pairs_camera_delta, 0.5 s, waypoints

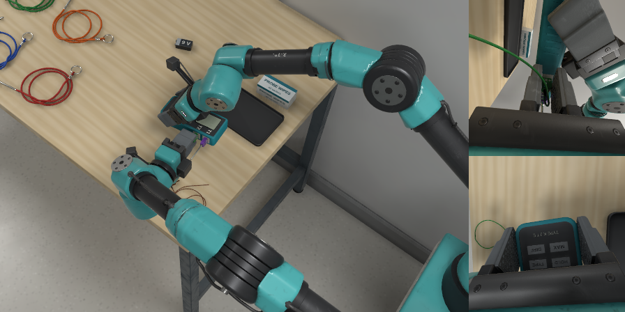R -146 -117 1548, -62 17 77, 48 -70 53, 72. L -112 -40 1508, 48 -70 53, 6 -58 -82, 16. Camera 1400, 5 -50 -87

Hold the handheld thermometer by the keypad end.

R: position x=+1 y=-1 z=+0 rotation rx=+0.0 ry=+0.1 rz=-0.4 grip=-10 | L: position x=+0 y=+0 z=+0 rotation rx=+0.2 ry=+0.1 rz=+0.0 grip=+33
